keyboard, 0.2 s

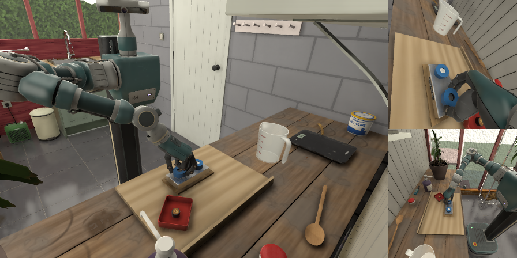R -32 442 567, -1 100 1, 100 1 -2, 37, tips 15 20 124, 24 72 125, 6 73 125, -10 42 56, -22 42 51. Base. Camera 507, 2 45 89, 100 -3 0

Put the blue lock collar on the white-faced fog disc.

> x15 thumb 1 0 -1
